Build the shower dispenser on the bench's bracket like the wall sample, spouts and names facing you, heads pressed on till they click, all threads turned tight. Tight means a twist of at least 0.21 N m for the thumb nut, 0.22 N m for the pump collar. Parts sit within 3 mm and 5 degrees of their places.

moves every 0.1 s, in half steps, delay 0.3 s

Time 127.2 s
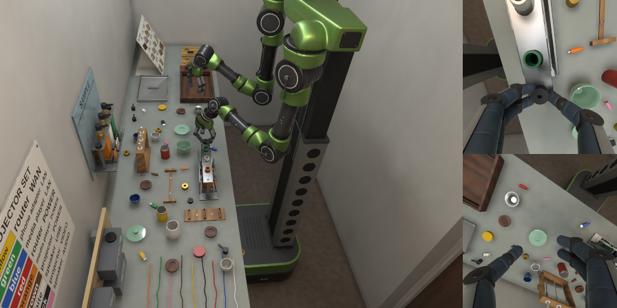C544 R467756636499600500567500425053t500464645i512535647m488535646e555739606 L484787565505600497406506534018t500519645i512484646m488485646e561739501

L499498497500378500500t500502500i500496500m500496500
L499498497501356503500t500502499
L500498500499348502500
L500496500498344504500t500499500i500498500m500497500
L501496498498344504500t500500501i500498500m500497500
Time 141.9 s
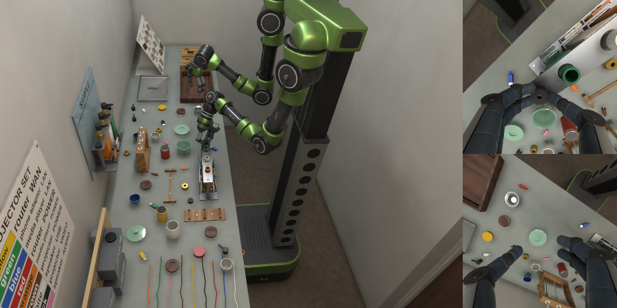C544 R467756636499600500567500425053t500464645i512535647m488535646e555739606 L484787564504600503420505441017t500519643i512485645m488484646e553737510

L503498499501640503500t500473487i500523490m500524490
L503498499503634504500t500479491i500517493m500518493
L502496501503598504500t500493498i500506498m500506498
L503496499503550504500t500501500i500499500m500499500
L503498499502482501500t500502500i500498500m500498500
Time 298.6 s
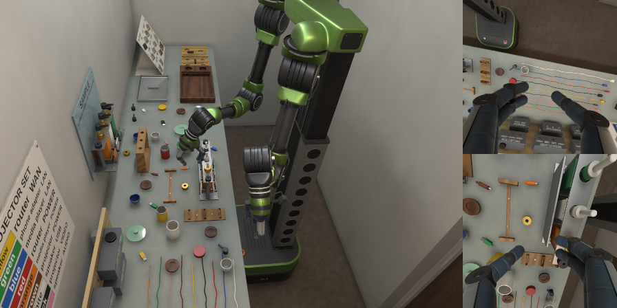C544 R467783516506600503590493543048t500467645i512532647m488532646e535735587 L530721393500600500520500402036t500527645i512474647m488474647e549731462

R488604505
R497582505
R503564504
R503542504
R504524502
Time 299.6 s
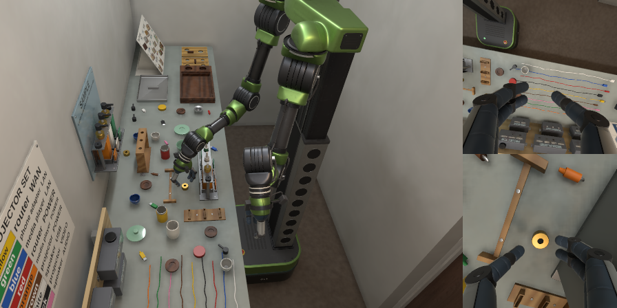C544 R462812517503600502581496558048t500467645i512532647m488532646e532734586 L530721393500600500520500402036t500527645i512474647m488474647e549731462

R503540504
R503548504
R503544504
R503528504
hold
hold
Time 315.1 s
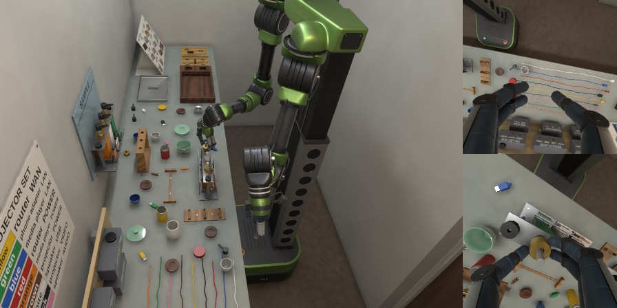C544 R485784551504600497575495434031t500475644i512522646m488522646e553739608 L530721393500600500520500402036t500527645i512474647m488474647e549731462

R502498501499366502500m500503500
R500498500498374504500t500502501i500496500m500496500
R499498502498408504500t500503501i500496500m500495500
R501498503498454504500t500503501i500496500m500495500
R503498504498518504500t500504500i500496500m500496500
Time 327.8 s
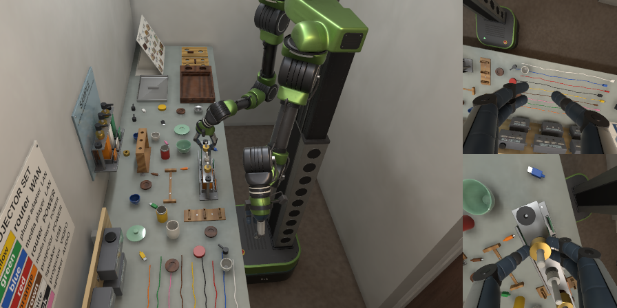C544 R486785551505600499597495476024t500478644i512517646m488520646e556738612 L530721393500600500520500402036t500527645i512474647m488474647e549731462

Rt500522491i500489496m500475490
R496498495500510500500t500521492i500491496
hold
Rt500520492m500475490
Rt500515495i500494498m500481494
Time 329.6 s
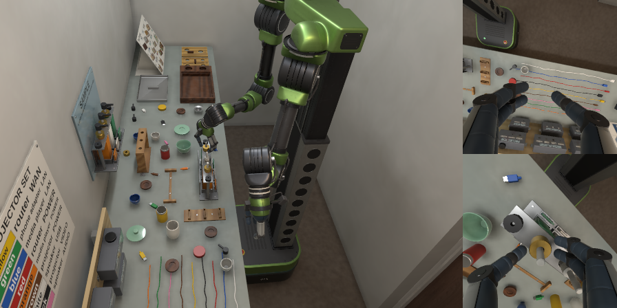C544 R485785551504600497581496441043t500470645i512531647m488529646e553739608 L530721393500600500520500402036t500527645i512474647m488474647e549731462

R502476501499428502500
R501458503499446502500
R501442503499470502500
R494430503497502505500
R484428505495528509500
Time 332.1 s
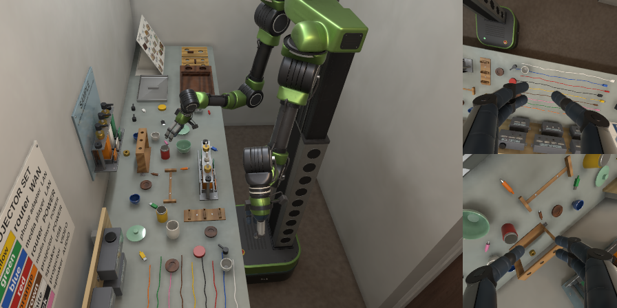C544 R442774555449583475460452422048t500467645i512532647m488532646e536737598 L530721393500600500520500402036t500527645i512474647m488474647e549731462

R455484508450574483500
R457478509450572480500
R460472511451572476500
R462466512452572475500
R464460512453572473500
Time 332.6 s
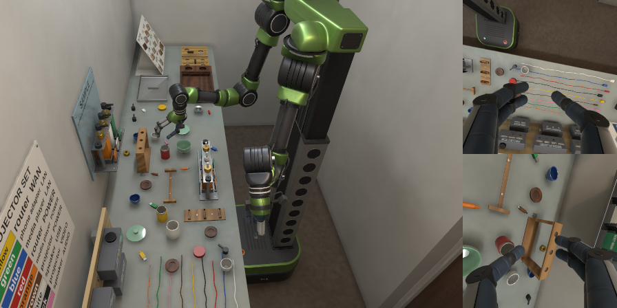C544 R432772556443579475427438471048t500467645i512532647m488532646e528735597 L530721393500600500520500402036t500527645i512474647m488474647e549731462

R465454515457574470500
R466448518461574468500
R467442519462574464500
R471434521466574462500
R473428524470574459500
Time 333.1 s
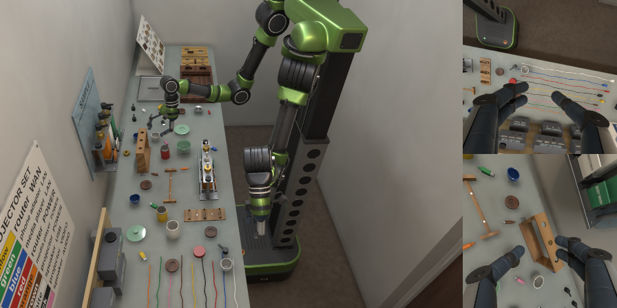C544 R425765558446581478417452529048t500467645i512532647m488532646e520733598 L530721393500600500520500402036t500527645i512474647m488474647e549731462

R474420527475576457500
R477416531480576457500
R477412531482576457500
R480412530487578457500
R480412528490580459500
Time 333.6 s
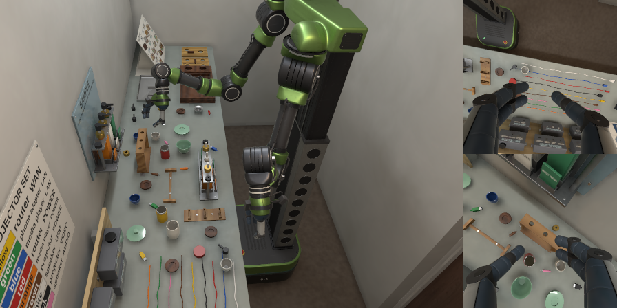C544 R418751563461591486440486579048t500467645i512532647m488532646e509728599 L530721393500600500520500402036t500527645i512474647m488474647e549731462

R482414529492582460500
R483418527494582465500
R482424525496584469500
R483430523498586474500
R483434518499588477500
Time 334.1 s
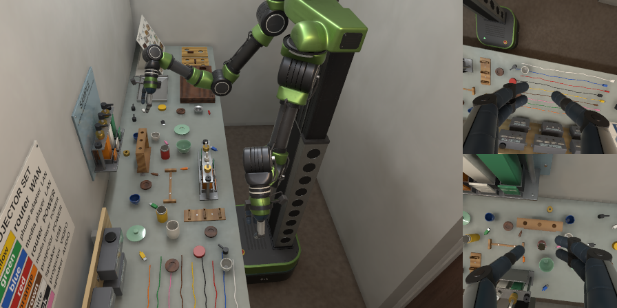C544 R414734568483598495488503599048t500467645i512532647m488532646e497721599 L530721393500600500520500402036t500527645i512474647m488474647e549731462

R482436517500588482500
R481438515501588485500
R479440514504586488500
R477440513505580491500
R480446512504566493500
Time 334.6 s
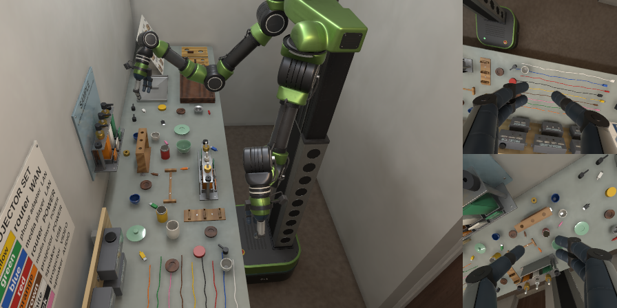C544 R411722572496600500541502591048t500467645i512532647m488532646e490715598 L530721393500600500520500402036t500527645i512474647m488474647e549731462

R483454511502550496500
R488468510501532498500
R494480506
hold
hold
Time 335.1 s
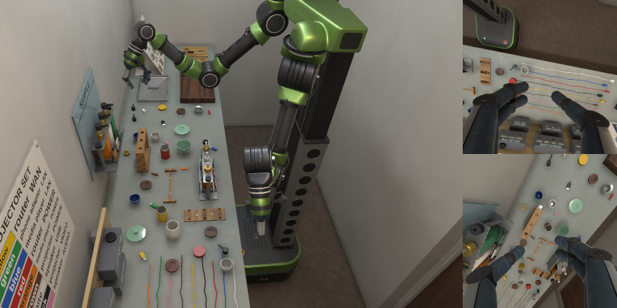C544 R407712574503600502578497563048t500467645i512532647m488532646e485710595 L530721393500600500520500402036t500527645i512474647m488474647e549731462

hold
hold
R503502504 L503500504
R503508504e498506499 L503506504e498508499
R503518504e498516499 L503516504e498518499
R503528504e496528498 L503528504e498530499
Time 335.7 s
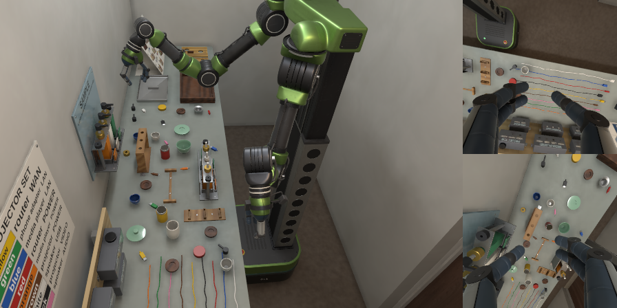C544 R406711574503600502581496559048t500467645i512532647m488532646e484709595 L530721393500600500520500402036t500527645i512474647m488474647e549731462

R501540503e496540498 L502540501e498542499
R501552503e498550499 L502552501e499552502
R502562501e501558498 L502562501e502558505
R504566502e503560499 L503566504e502560508
R504562502e503558499 L503562504e502560505
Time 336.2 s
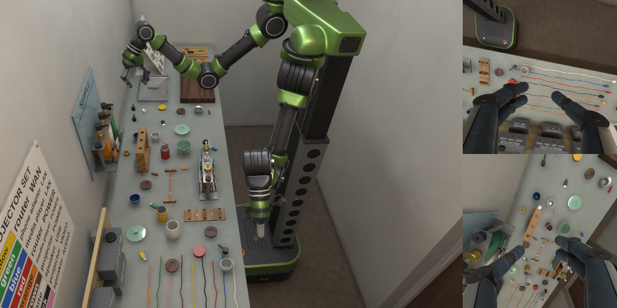C544 R406716574503600502581496559048t500467645i512532647m488532646e484715595 L530726393500600500520500402036t500527645i512474647m488474647e549737462

R503558504e500556500 L503558504e499558502
R503556504e498556499 L503554504e498556499
R503558504e498556499 L501556503e498558499
R503558504e498556499 L501556503e498558499
R503560504e498558499 L502558501e499558502
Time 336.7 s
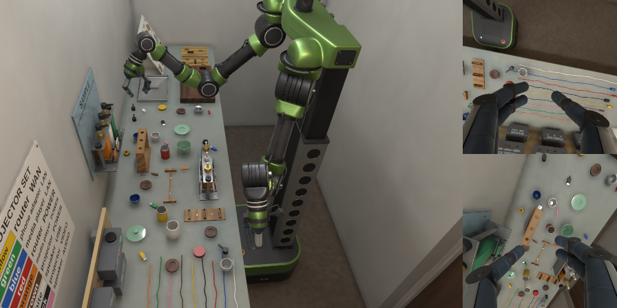C544 R406728574503600502581496559048t500467645i512532647m488532646e485727595 L530739393500600500520500402036t500527645i512474647m488474647e550748463

R503556504e498556499 L504556502e500558500
R503554504e496554498 L504554502e498556499
R504554502e498554499 L503554504e498556499
R502554501e498554499 L501552503e498556499
R502554501e496554498 L501552503e498556499
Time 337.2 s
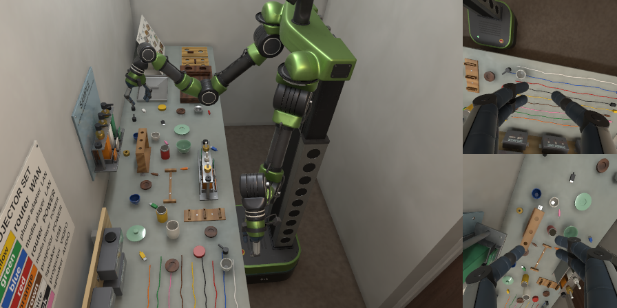C544 R406740574503600502581496559048t500467645i512532647m488532646e485738595 L530750393500600500520500402036t500527645i512474647m488474647e550760463

R501554503e498554499 L501554503e498556499
R503556504e498554499 L503556504e500556500
R503554504e498554499 L503554504e498556499
R503556504e498556499 L504556502e500558500
R503554504e498556499 L504554502e498558499
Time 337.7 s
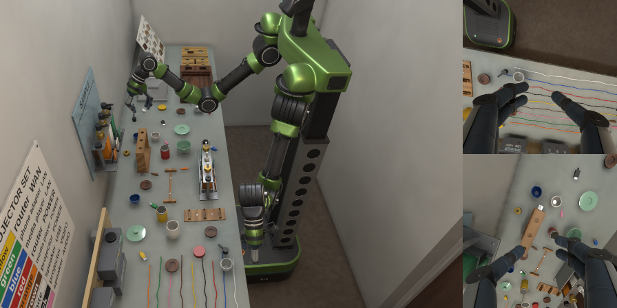C544 R406752574503600502581496559048t500467645i512532647m488532646e485749595 L530762393500600500520500402036t500527645i512474647m488474647e550771463

R502556501e498556499 L502554501e498558499
R502556501e498556499 L501554503e498556499
R502556501e498556499 L501554503e498556499
R503556504e498556499 L501554503e498556499
R503554504e498554499 L503554504e498556499
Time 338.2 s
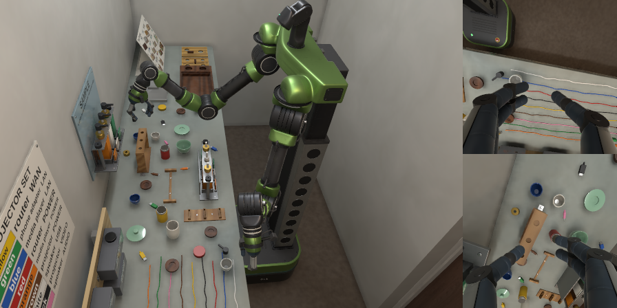C544 R406762574503600502581496559048t500467645i512532647m488532646e485761595 L530772393500600500520500402036t500527645i512474647m488474647e550782463

R503548504e496552498 L504548502e497554496
R501540503e492546498 L504540502e496550491
R502528501e494534499 L502528501e496536491
hold
hold
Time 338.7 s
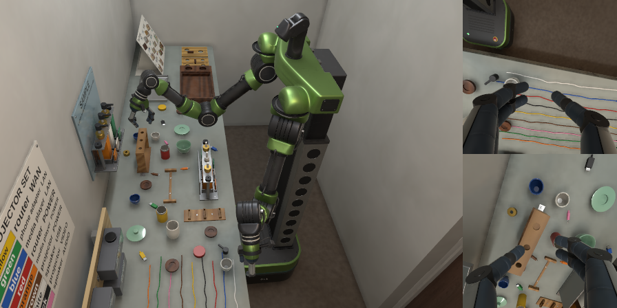C544 R406773574503600502581496559048t500467645i512532647m488532646e485771595 L530783393500600500520500402036t500527645i512474647m488474647e550793463

R503502504
hold
hold
hold
R486498522 L503502504500502500500
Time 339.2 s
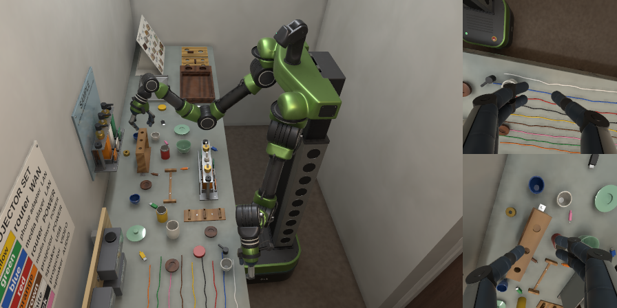C544 R406775574503600502581496559048t500467645i512532647m488532646e484774595 L530786393500600500520500402036t500527645i512474647m488474647e549795462

R469496545 L505504503
R442498571500498500500
R420504586
R408516578501496503500
R408528557
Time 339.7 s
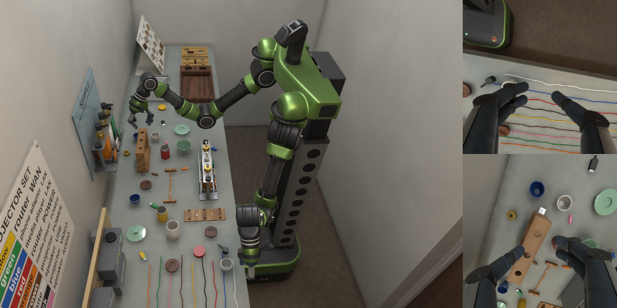C544 R402775579503600502581496559048t500467645i512532647m488532646e482772598 L530787393500600500519500402036t500527645i512474647m488474647e550796462

R417546524499498506500
R428560491501498507500
R443580454501500507500
R458596426500502504500
R475602412500504500500
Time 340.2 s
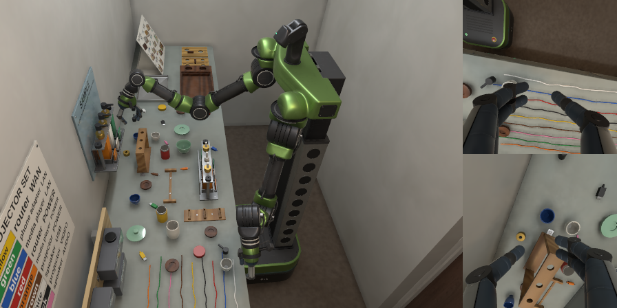C544 R383783588502600502579497561048t500467645i512532647m488532646e475764603 L530787393500600500519500402036t500527645i512474647m488474647e550796463

R490600413502504496500
R499592434502504496500
R502582458
R503572481
R503562495
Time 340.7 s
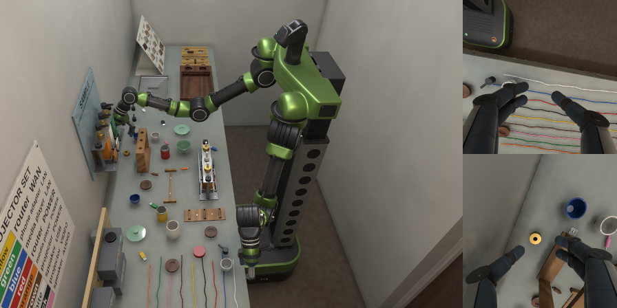C544 R379802573503600503581495559048t500467645i512532647m488532646e475762595 L530787393500600500519500402036t500527645i512474647m488474647e550796463

R503544499
R502526501
hold
hold
hold
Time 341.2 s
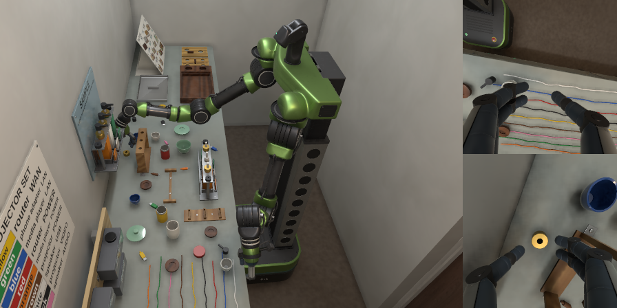C544 R379812571503600503581495558048t500467645i512532647m488532646e476764594 L530787393500600500519500402036t500527645i512474647m488474647e550796463

L501498503
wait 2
R504520502498500499500
R504538500
R504548500
R504542502
R504528502
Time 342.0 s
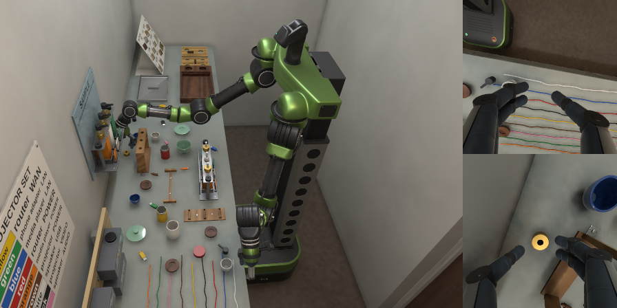C544 R379813571503600503581496558048t500467645i512532647m488532646e476764594 L530787393500600500519500402036t500527645i512474647m488474647e550796463

hold
hold
Rt500504500i500496500m500496500
Rt500512500i500488500m500488500
Rt500512500i500488500
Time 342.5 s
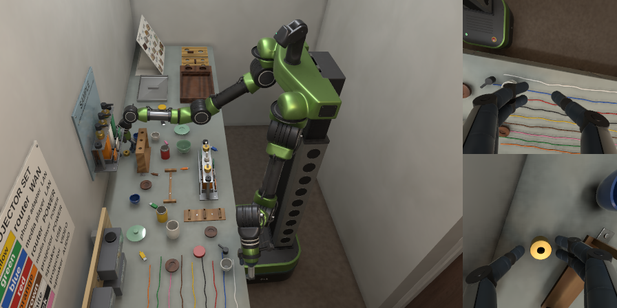C544 R379820571504600503581496559048t500467645i512532647m488532646e477765594 L530787393500600500519500402036t500527645i512474647m488474647e550796463

Rt500504500i500497500m500497500
Rt500509497i500493498m500494498
Rt500519492i500485494m500486495
Rt500529486i500476491m500477492
Rt500529485i500475490m500476491
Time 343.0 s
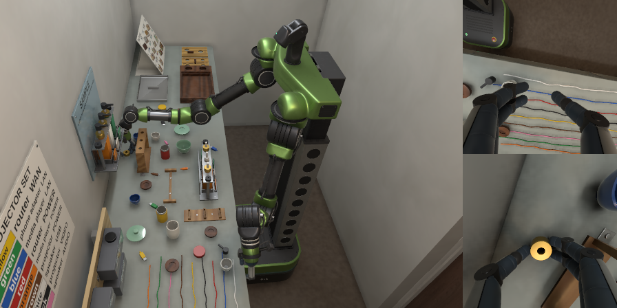C544 R379820571504600503581496559029t500477646i512523647m488523646e477765594 L530787393500600500519500402036t500527645i512474647m488474647e550796463

Ri500474489m500475490
hold
hold
R501474503
R500448504496498503500
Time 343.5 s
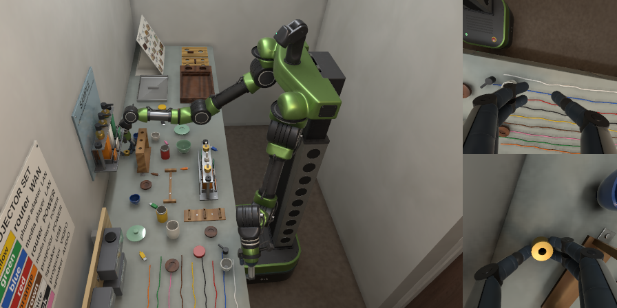C544 R379820571504600503581496559023t500481643i512521646m488521646e477765594 L530787393500600500519500402036t500527645i512474647m488474647e550796463

R496420512484490514500
R495400522470480527500
R495384536458470541500
R499374545454464552500
R511374542460464558500
R530382534470468561500
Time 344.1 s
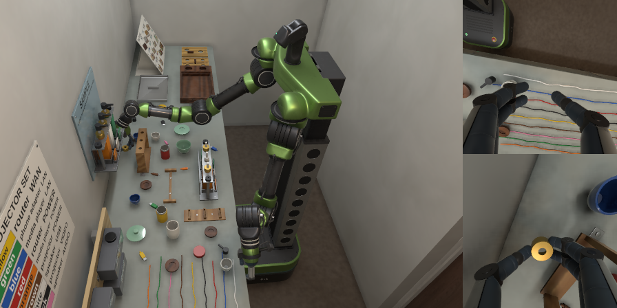C544 R378808572495600493577508563023t500481643i512521646m488521646e480769599 L530787393500600500519500402036t500527645i512474647m488474647e550796463

R554396518481474560500
R579412501494480558500
R607426482507486556500
R632438466516490551500
R649450450523496546500
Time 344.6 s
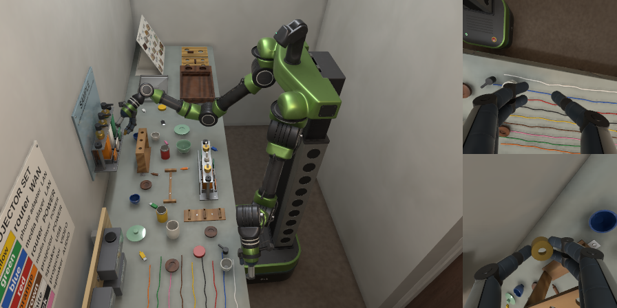C544 R381785578463587468551548572023t500481643i512521646m488521646e492782608 L530787394500600500519500402036t500527645i512474647m488474647e550796463

R660458443528500542500
R662468435530502537500
R662472430533504531500
R660478425533506527500
R660478422533506522500
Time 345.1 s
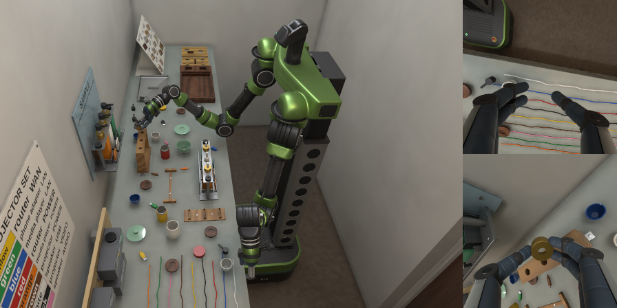C544 R410774569435573478529550581023t500481643i512521646m488521646e517797603 L530787393500600500519500402036t500527645i512474647m488474647e550796463

R655478417533506520500t500527487
R651476413531504514500
R645474407531502510500
R638472399529500504500
R630466393527496496500
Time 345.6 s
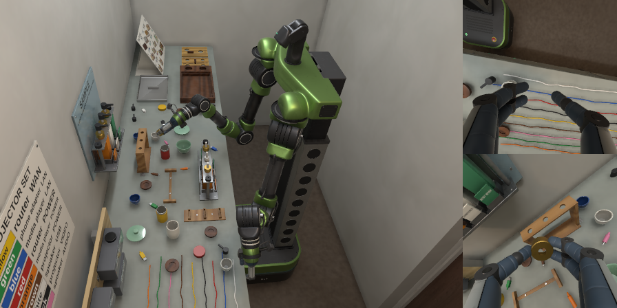C544 R437770554424565495526536590023t500481643i512521646m488521646e538802599 L530787393500600500519500402036t500527645i512474647m488474647e550796463

R620462385525492491500
R607456376524488481500
R597454366521484473500
R583450358521478466500
R570450352519472460500
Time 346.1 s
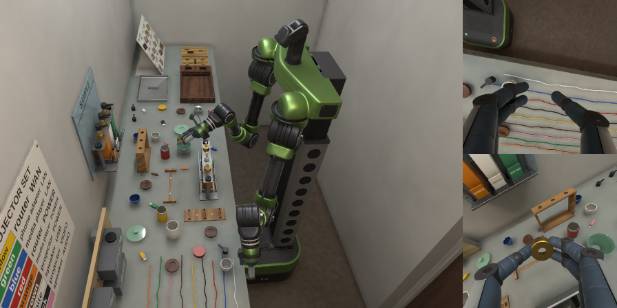C544 R464763531425566507523516596023t500481643i512521646m488521646e538800585 L530787393500600500519500402036t500527645i512474647m488474647e550796463

R557454347517464455500
R546462341516458452500
R536474340519452451500
R530486337521446452500
R529502336523440453500
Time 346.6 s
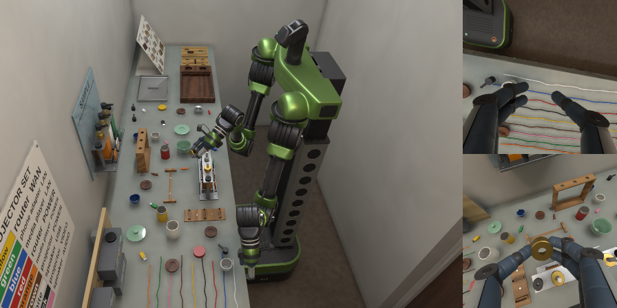C544 R478755501443582504506499600023t500481643i512521646m488521646e528784555 L530787393500600500519500402036t500527645i512474647m488474647e550796463

R529514339524434456500
R533524350524428459500t500526488i500473489m500474489
R534526364522424462500
R537524384521420466500
R541518402517418468500
